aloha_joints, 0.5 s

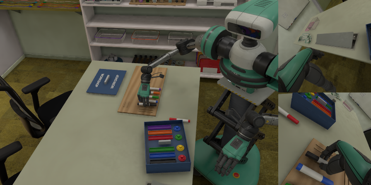R joints -13 58 12 101 84 -57 -44, 420 -403 35, 0 0 -100, 78 63 0, 11, tips 14 33 125, 24 58 126, 6 60 125, -10 40 60, -21 39 54. L joints 71 68 -56 109 61 -72 39, 552 294 246, 1 0 -100, -100 0 -1, 96, tips 15 12 123, 21 -106 124, 4 -106 125, -13 -107 122, -28 -104 102. Torso joints 248. Base. Camera 1216 642 1196, -45 -63 -63, -78 62 -6
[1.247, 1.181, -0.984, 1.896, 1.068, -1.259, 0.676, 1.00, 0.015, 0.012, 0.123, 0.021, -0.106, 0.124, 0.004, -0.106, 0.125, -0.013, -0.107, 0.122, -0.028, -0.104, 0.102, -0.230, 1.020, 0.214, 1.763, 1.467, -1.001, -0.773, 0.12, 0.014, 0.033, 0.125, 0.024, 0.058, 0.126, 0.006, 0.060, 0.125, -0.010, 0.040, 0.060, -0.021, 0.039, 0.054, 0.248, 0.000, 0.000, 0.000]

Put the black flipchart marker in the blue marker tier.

[1.247, 1.180, -0.984, 1.895, 1.067, -1.259, 0.676, 1.00, 0.015, 0.012, 0.123, 0.021, -0.106, 0.124, 0.004, -0.106, 0.125, -0.013, -0.107, 0.122, -0.028, -0.104, 0.102, -0.137, 1.091, 0.236, 1.896, 1.520, -1.058, -0.634, 0.00, 0.017, 0.049, 0.120, 0.023, 0.050, 0.124, 0.006, 0.054, 0.123, -0.010, 0.041, 0.057, -0.021, 0.040, 0.052, 0.248, 0.000, 0.000, 0.000]
